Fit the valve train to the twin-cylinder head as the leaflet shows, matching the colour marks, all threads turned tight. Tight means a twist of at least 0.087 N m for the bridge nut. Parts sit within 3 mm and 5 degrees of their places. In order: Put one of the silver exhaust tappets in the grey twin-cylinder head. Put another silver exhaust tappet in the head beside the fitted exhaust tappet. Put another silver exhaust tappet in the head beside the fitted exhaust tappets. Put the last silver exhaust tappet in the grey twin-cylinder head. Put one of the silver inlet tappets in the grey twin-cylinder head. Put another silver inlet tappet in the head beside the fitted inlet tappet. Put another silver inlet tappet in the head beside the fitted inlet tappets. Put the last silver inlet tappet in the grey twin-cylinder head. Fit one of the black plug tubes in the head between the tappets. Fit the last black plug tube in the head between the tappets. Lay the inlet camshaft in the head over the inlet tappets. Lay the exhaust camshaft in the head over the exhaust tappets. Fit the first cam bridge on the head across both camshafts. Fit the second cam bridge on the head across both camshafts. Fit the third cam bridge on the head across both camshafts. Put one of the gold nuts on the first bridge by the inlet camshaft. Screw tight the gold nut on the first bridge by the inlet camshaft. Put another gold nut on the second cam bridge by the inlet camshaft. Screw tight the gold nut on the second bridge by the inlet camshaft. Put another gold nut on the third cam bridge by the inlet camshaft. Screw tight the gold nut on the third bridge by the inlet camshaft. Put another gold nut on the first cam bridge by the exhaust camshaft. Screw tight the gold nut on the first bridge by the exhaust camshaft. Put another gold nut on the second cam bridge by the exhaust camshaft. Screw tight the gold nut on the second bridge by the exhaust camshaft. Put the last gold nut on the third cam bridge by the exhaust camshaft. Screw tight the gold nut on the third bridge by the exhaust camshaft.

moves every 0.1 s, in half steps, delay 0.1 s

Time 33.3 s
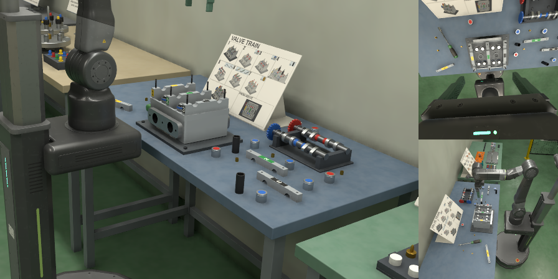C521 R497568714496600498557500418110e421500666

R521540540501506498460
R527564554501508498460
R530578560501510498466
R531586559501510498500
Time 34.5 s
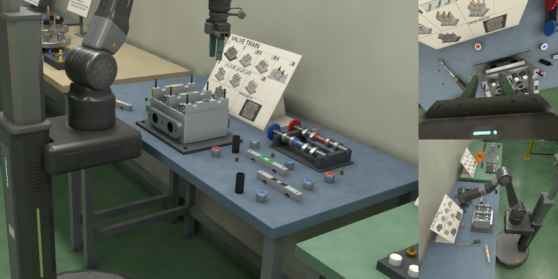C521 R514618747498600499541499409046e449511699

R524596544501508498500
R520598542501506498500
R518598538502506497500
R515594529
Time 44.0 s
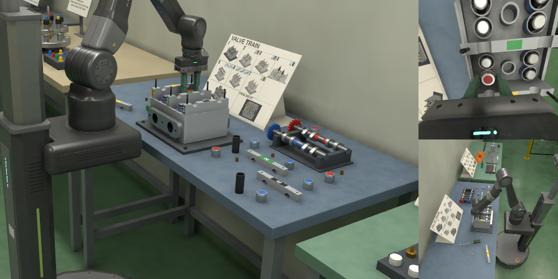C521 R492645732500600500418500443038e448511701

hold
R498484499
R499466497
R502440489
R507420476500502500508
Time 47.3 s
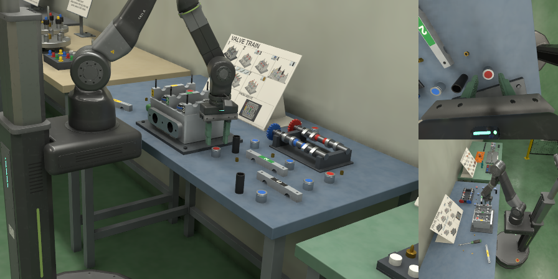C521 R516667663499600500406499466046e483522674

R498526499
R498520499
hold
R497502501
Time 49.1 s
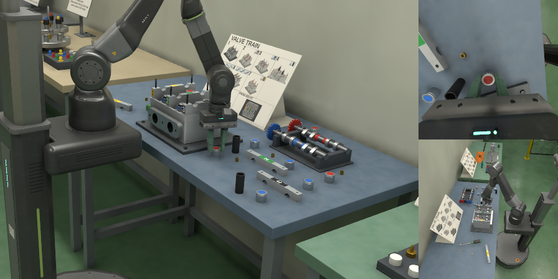C521 R516670663500600500406500466029e486525675

R496416507
R493400514500498500500
R489394524500496500500
R486396536500496500500
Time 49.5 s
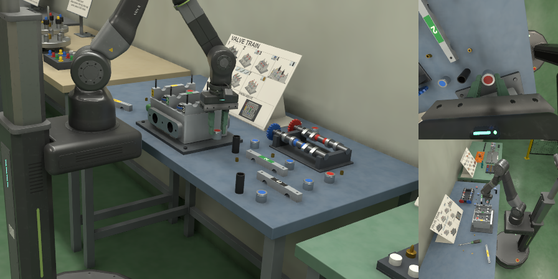C521 R516653665500600500406500465029e471514673

R484402547500494500500
R481410557500492500500
R479418568500492500500
R476428580502490501500
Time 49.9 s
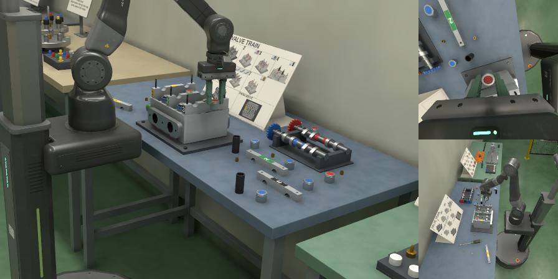C521 R513632674500600500408500461029e450505673

R472440589502490501500
R471458596502488501500
R469472602500488500500
R470490604500488500500
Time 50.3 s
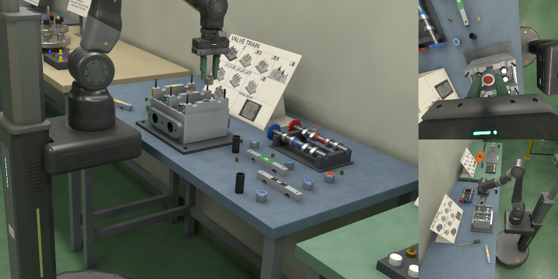C521 R506618695500600500412500453029e436502675

R468508603502488501500
R470532597502488501500
R473554588502488501500
R482574564502492501500
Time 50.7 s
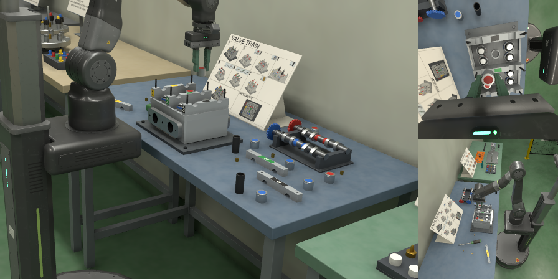C521 R500622717500600499416500446029e439504684

R489580538502496501500
R493564517
R495540504
R498518499
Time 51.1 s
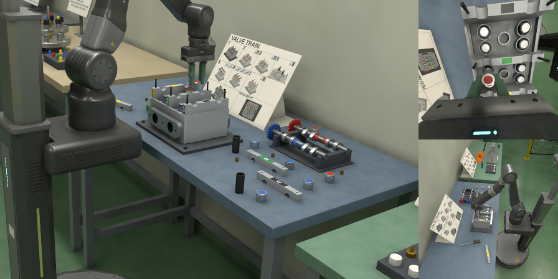C521 R498635724499600499418499443029e445508692

R499508497
hold
hold
R498500499
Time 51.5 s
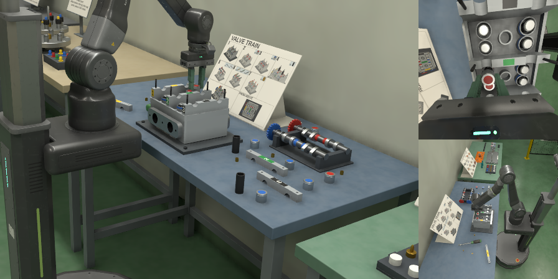C521 R497638724500600500418499443029e446509694

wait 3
R498502499
R499506497501498498500
R501508498
R499510497
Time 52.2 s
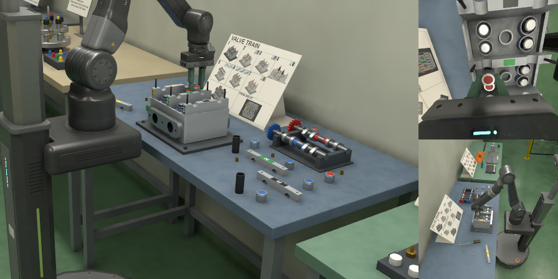C521 R497639724500600500418500443029e447509694

R498510499
R498510499
R498506499
R499504497
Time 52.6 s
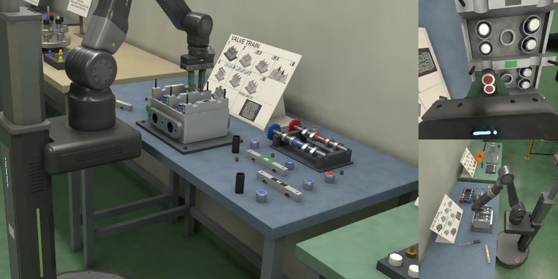C521 R498641724500600500418500443029e448510696

hold
R497500501
R499498502
R502498501
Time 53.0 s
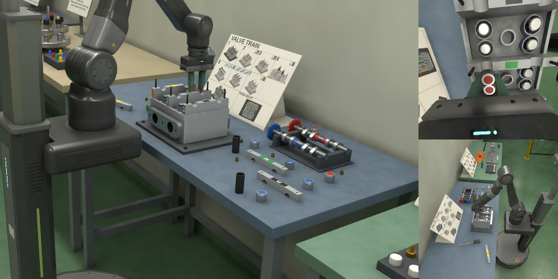C521 R497642724500600500418500443029e449510696

R501500498
R498500496
R497502498
R498504499
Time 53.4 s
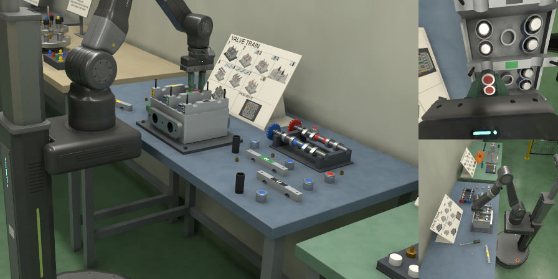C521 R497642724500600500418500443029e449510696

R498506499
R498506499
R498508499
R498508499
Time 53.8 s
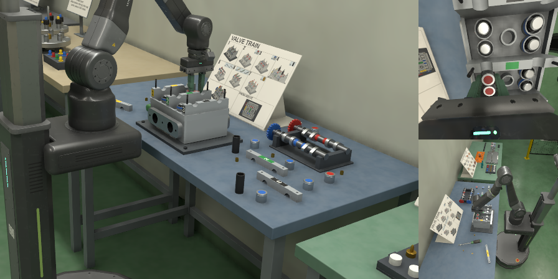C521 R497644724500600500418500443029e449510697

R498506499
hold
hold
R498498499500500500510
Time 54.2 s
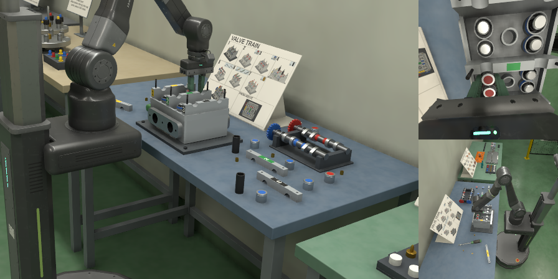C521 R497645724500600500418500443029e450511698

R498498499500500500509
hold
hold
hold
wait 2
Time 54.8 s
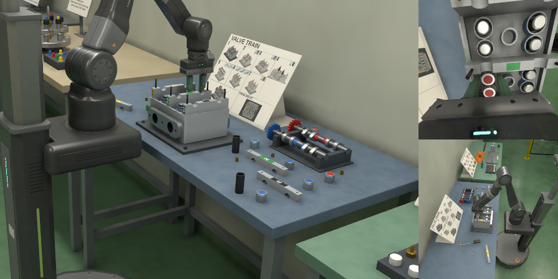C521 R497645724500600500418500442038e450511698

hold
R501486498
R501466498
R503438492
R509416487500500500508
R526410472
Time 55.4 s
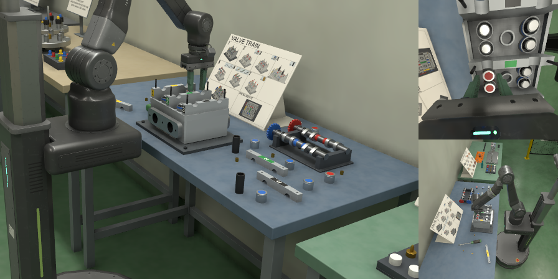C521 R498638724500600500418500443038e446508693

R543414456
R557430442
R568450432
R574470427
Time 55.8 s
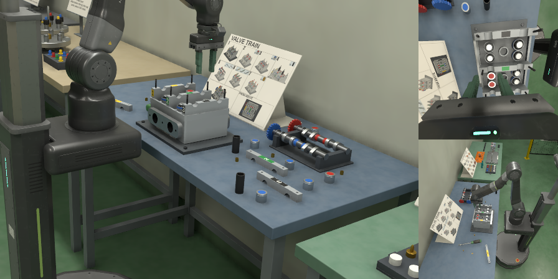C521 R508619713500600501418500442046e442504681

R577482424
R579494420
R579502420
R578510422
